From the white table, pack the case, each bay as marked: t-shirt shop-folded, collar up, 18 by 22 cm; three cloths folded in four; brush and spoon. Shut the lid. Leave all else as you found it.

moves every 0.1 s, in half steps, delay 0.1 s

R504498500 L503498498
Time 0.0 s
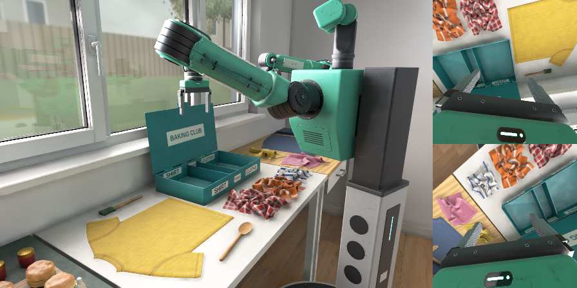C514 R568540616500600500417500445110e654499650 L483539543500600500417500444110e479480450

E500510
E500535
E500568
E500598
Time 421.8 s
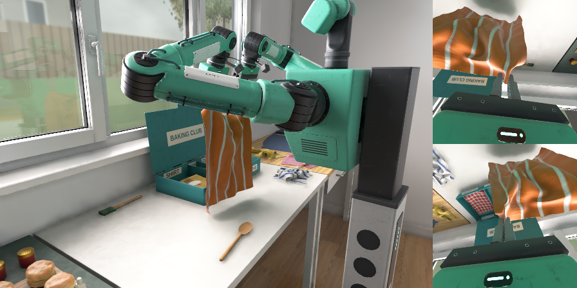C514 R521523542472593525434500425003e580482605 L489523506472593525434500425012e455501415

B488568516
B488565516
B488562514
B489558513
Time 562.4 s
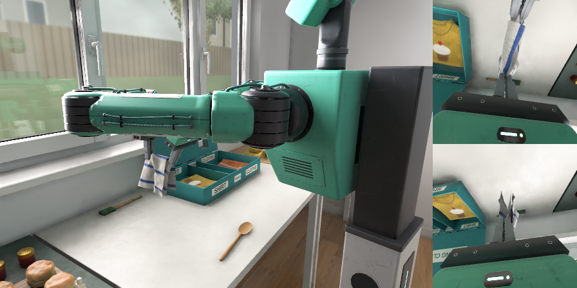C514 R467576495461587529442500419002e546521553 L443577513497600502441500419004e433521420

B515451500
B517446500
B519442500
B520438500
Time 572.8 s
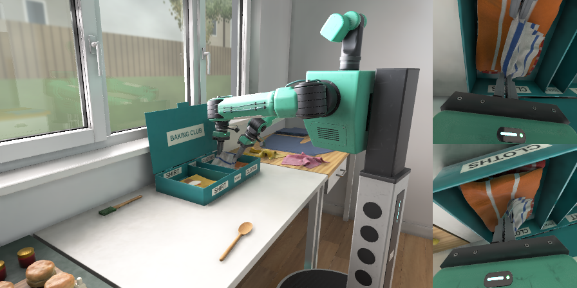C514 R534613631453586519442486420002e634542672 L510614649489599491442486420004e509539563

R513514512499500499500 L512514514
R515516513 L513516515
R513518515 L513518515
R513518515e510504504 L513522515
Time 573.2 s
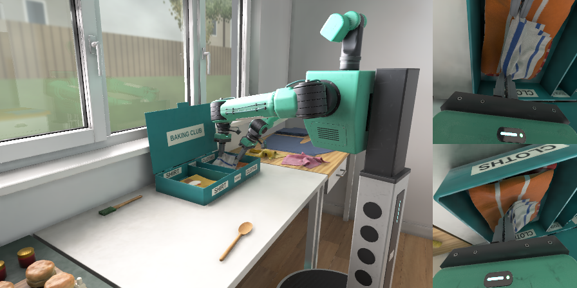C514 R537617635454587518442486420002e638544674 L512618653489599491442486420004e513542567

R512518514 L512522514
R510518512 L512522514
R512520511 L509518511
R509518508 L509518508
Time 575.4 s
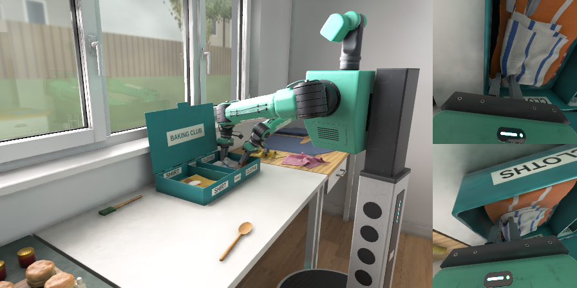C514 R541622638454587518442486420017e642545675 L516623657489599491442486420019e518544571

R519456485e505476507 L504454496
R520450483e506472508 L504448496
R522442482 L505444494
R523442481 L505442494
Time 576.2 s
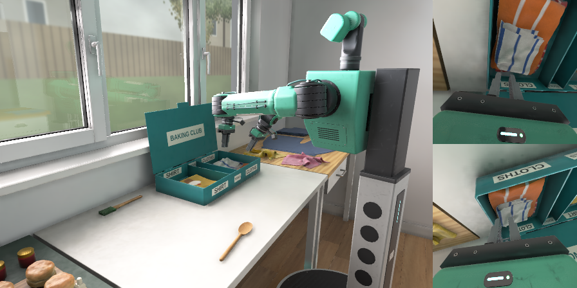C514 R550602632454587518442486420017e646535679 L517602656489599491442486420019e513534568

hold
hold
hold
B499504499
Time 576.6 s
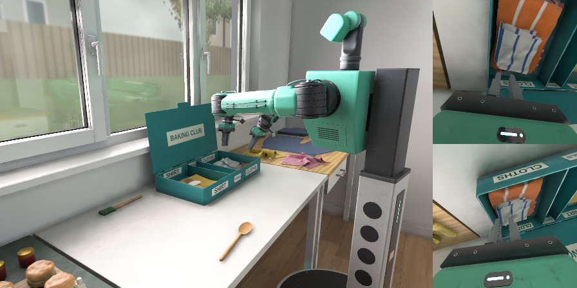C514 R550601632454587518442486420017e646535679 L517602655489599491442486420019e513534568

B497513498
B495523496
B494532495
B492541494
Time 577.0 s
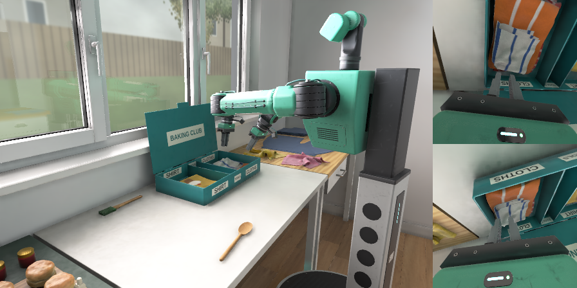C514 R547601627454587518442486420017e642535671 L515602651489599491441486420019e508534562

B490548493
B489554492
B488559491
B487563490
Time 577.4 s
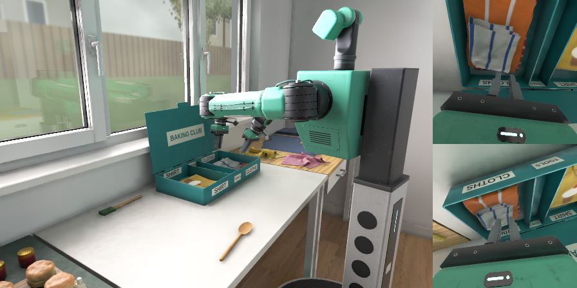C514 R535601611454587519440486421017e632535652 L504602636489599491440486422019e495534546

B487565490
B487566490
B487567490
B487566490
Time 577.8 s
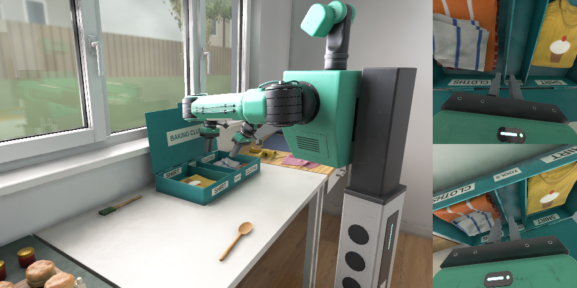C514 R520601591455587521437486423017e618535629 L490602616489599491437486423019e478534528

B488562491
B488557492
B489553492
B491546493
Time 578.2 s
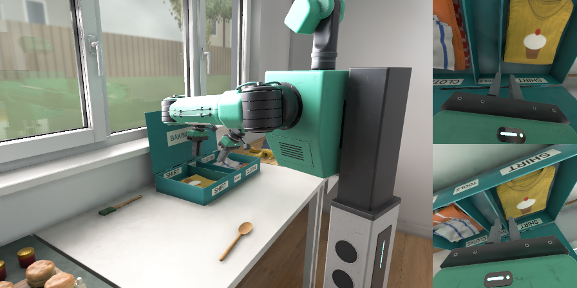C514 R506601573456587522435486425017e605535609 L475602599489599492435486425019e462534511

B492538494
B494529496
B496520497
B498510498
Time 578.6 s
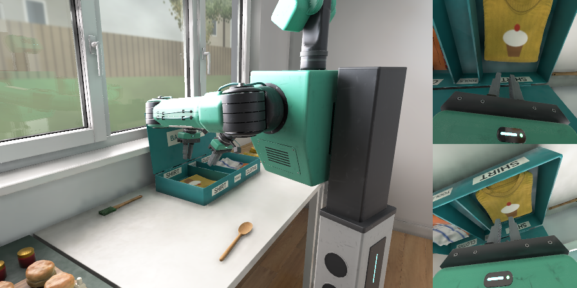C514 R497601562456587523434486426017e598535598 L467602589489599492434486426019e454534503

hold
hold
hold
hold
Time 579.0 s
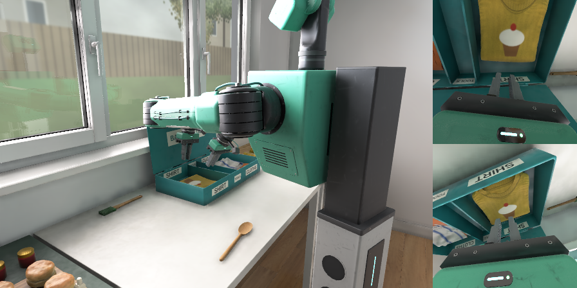C514 R497601562456587523434486426017e598535598 L467602589488599492434486426019e454534502

hold
hold
hold
hold
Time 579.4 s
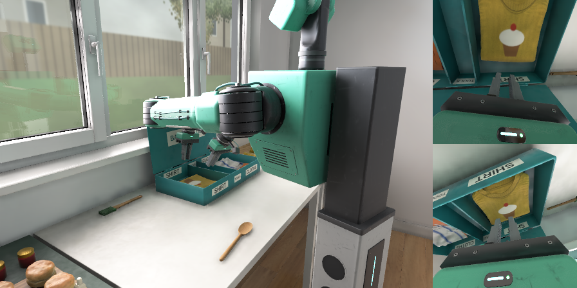C514 R496601561456587523434486426017e598535598 L467602588488599492434486426019e453534502

R510496490502496497500 L500496490501496498500
R519494481502492494500 L499496482503490500503
R519492477503490492500 L497496478503488500500
R520492475504490491500 L499496477504488498500
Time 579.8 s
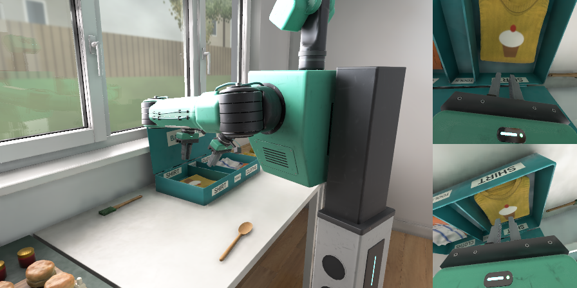C514 R499601559458588522436489424017e598533598 L467602586489599493437487423022e451534500

R522492477504490491500 L499496477504488498500
R523494475504488491503 L496496475504486498503
R526494472504488491500 L497496473504484498500
R525492469505486489503e487482498 L496496472504484498500
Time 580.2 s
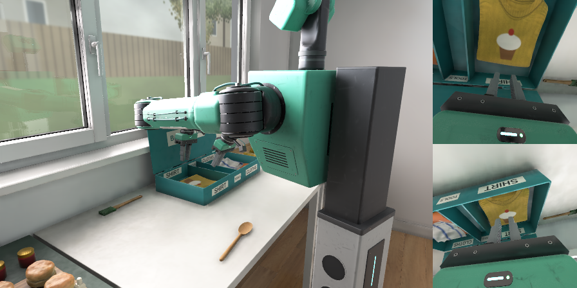C514 R504600554462590522443496418020e597531598 L466601581491599495445491417025e445534494

R525492466507486488500e484480498 L494496468504482498500
R526494464505484486500e484480498 L494498468507480498505
R526498462504482488500 L492498464507480498500
R525498459503480490500 L490498460505478496503
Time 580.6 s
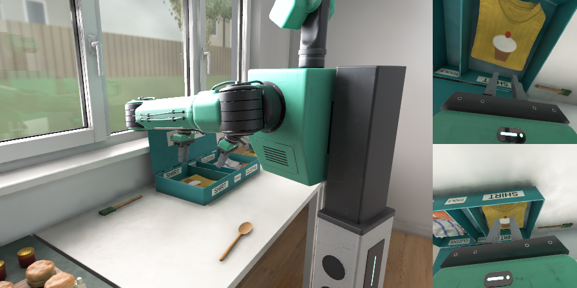C514 R509598548467592522451503413021e594528597 L465601576493600497456494411030e441534489

R523498455500476493500 L487496461507476498500
R522502449499472494503 L485498459507474498503
R520502445496470495500 L479498457507472498500e471498454
R516502440496470495500e480498493 L473498456507472498504
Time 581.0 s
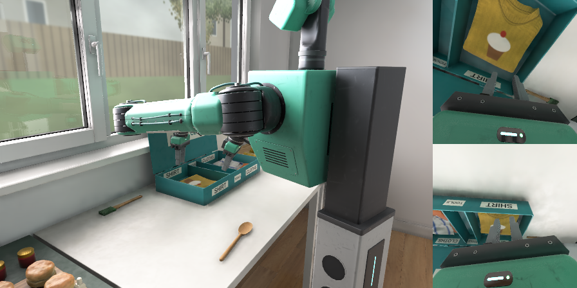C514 R514599537469594516471506405024e591527596 L461601566495600502475500403036e432535477

R513504438496468495500e474496491 L470498453504470498500
R511506434498466493503 L467500451501468498504
R512508432498466493500 L463504446501468498500
R512508429496466495500 L461504444503466500503
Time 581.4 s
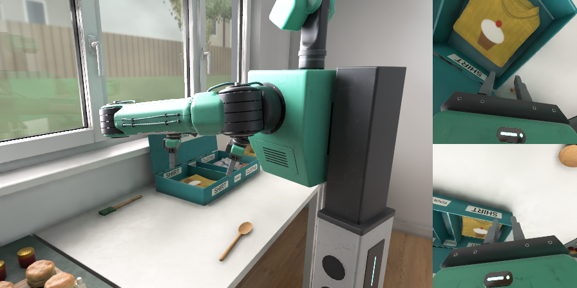C514 R517600524471595506495505400027e583527594 L454601556496600504498503400044e427535465

R510508428495464494500 L461506442502466501500
R509508430495464494503 L462506440500466500504
R509510430496466495500e454500479 L459508440501466498500
R511510431496466495500e452502475 L460510443503468500504e487502443
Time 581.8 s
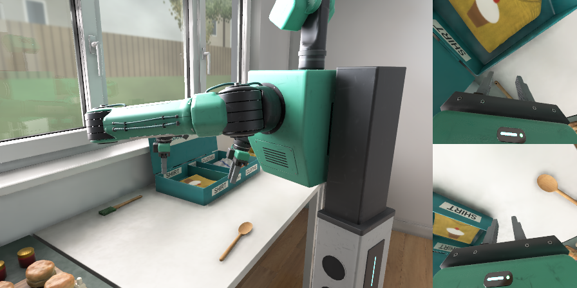C514 R519602508475597496522501402030e573528589 L445603544495600504524505403051e422537451

R510510433498464496500 L463510446503468500500e489500445
R510512433498466499500 L466510448501468498503e491498449
R508512434500468500500 L467512451500468500500
R507512436500468500503 L466514455500470500503
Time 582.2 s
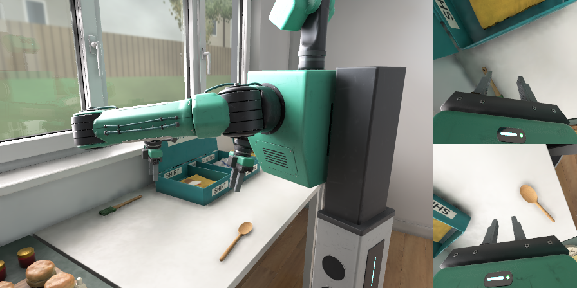C514 R520605493479597489546500411030e563530583 L436606532495600504547506412058e420536438

R508514439500468500500 L465520460501472498500
R507516443499470502500 L463522463503472500503
R506518448499474502500 L462526467502474501500
R505518452500476500500 L466526472500476500500
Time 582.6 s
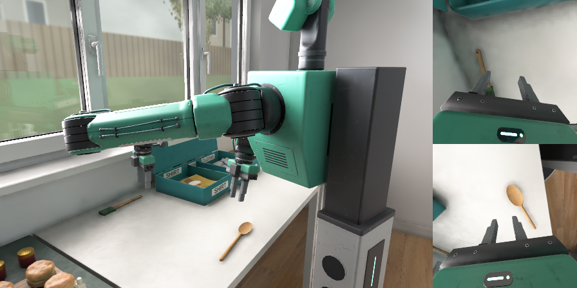C514 R521609480482597484565500424033e553533575 L428611523494600504565507424064e420538429

R506518458500476500500 L470526480501478498500
R504518464500478500500 L473526486501480498504
R505518469500480500500 L477524491500482500500
R504520474500482500500e481504479 L480524493502484501500
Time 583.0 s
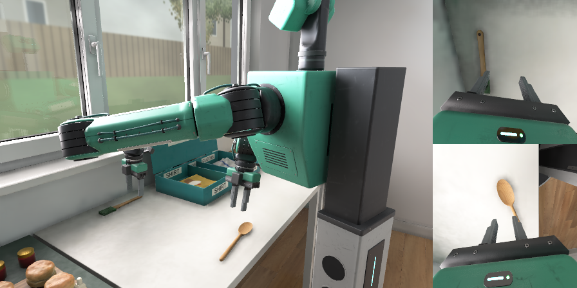C514 R522613471485597482578500437033e547536569 L421617519495600504576506436068e420541427

R504522478499486502500 L484522498502490501500
R504524481499488502500 L484522501
R503528482500490500500 L485524504500498500500
R503530485500492500500 L484524505
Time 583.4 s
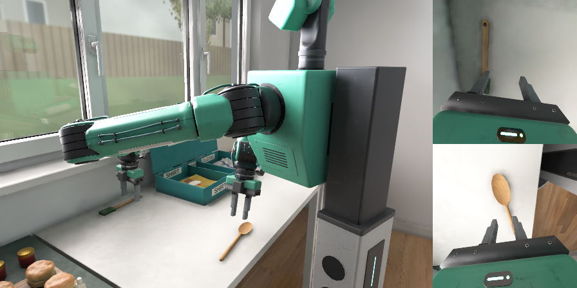C514 R522618467487597480584500446033e544539565 L416623519494600504580507441068e420543427

R503532485500490500500 L484524505
R504528488500492500500 L486522505e501504516
R505516494500496500500 L495512504
R501504498
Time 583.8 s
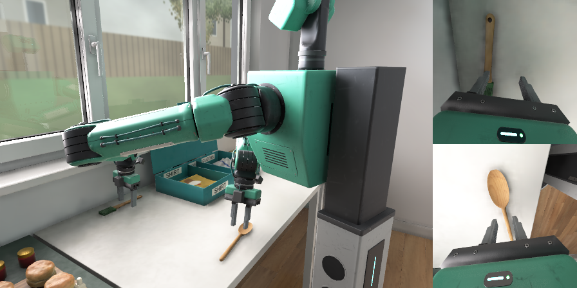C514 R522625464488597479587500451033e543542562 L413628520495600504581507441068e421544430

L503496500
hold
hold
hold
hold
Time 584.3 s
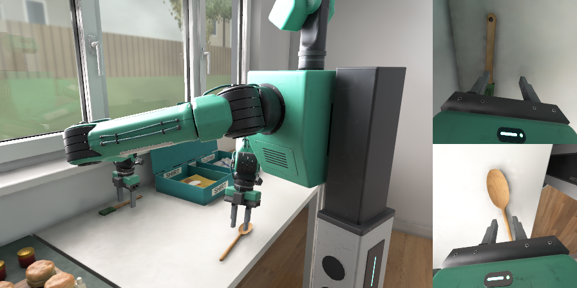C514 R522625464488597479587500451033e543542562 L413628520494600504581507441068e421544430

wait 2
R503502500 L500498503
R503508500 L496498505500498500500
R502512497 L492502507
R501514496e509528501 L490504507
R501518496e513538502 L492506507
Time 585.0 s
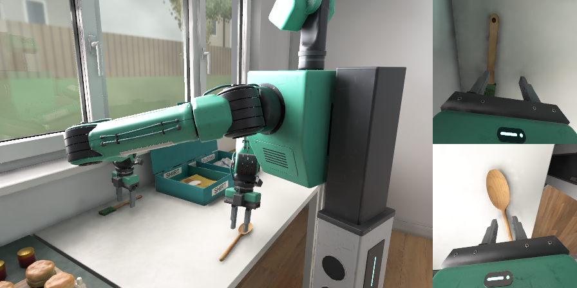C514 R522627464488597479587500451033e543544562 L411629521495600504581507442068e421544431

R501520498e515536503 L492508507
R503518500e510526503 L492510507
R503516500 L494510505
R503514500 L498508503
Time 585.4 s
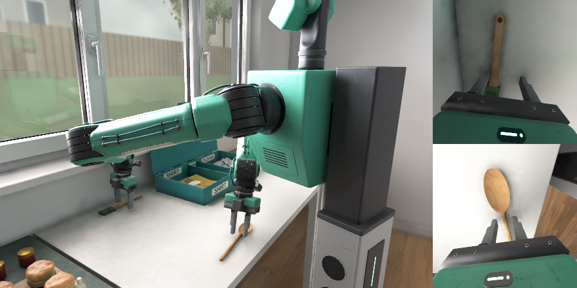C514 R522631463488597479587500451033e546552562 L409631523495600504581507442068e421546433

R501508498 L499504502
R501504498499498502500
hold
hold
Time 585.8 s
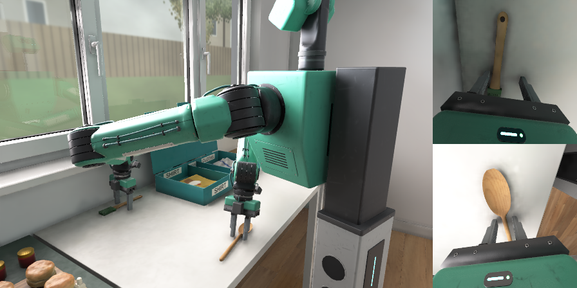C514 R521633463488597478587500452033e546553562 L408633523495600504581507442068e421546434

R503498500500500500497 L503498500500500500490
hold
hold
hold
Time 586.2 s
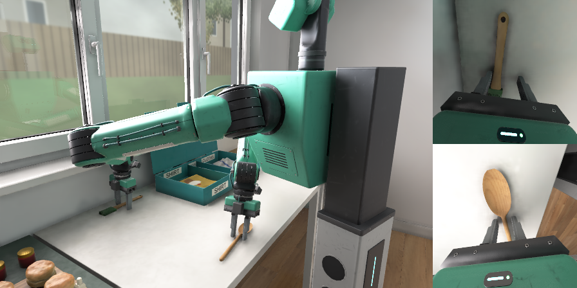C514 R521633463488597478588500452030e546553562 L408633523495600504581507442058e421546434

R503498500502500501496 L503498500499500502490
hold
R503498500500500500500
hold
R503500500500500500496 L502498501500500500490
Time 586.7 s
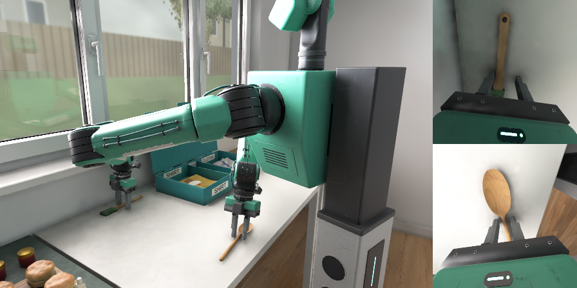C514 R522633463488597479588500452026e546552562 L408633523494600504581507442048e421546434

hold
hold
hold
R503498500500500500496 L503498500502500501490
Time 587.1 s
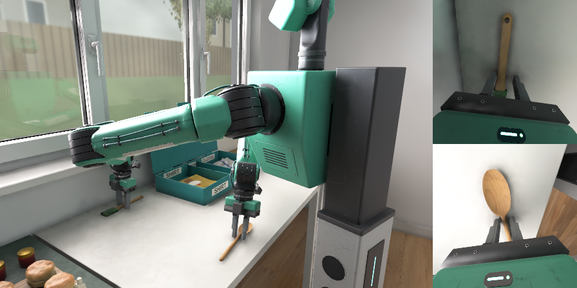C514 R522633463488597479588500452022e546553562 L408633524494600504581507442038e421546434

hold
hold
hold
R501498498500500500495 L503498500500500500491
hold
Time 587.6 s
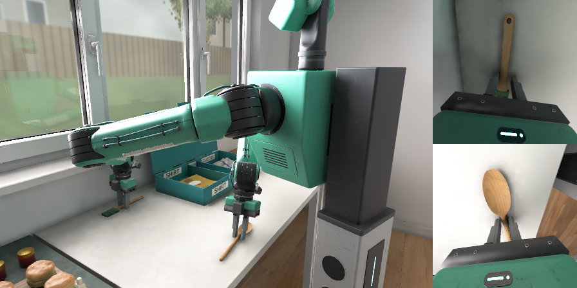C514 R522633463488597479588500452014e546552562 L408633524494600504581507442021e421547434

hold
hold
R503500500500500500487 L503498500500500500490
L503498500500500500490
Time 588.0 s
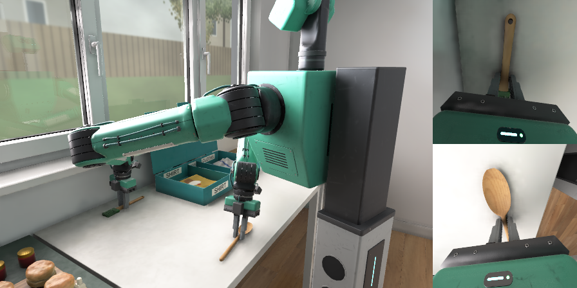C514 R521633463488597479588500452010e546552562 L408633524494600504581507442021e421547434

L501498498500500500490
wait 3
L503498500
hold
hold
R502490501 L506494495
R503482502500502500500 L510488493
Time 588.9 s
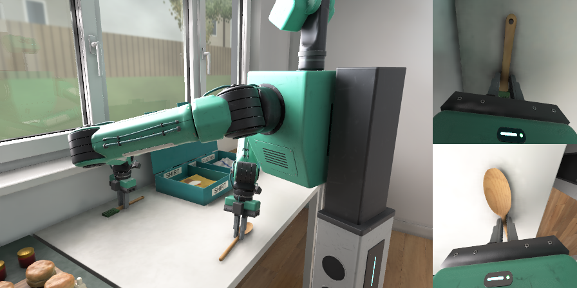C514 R521633463489597479588500452010e546552562 L408633523494600504581507442021e421546434

R504476501 L513484492
R503474500 L513484492
R500474503500502503500 L514482491
R501474506500504503500 L514480491498502499500
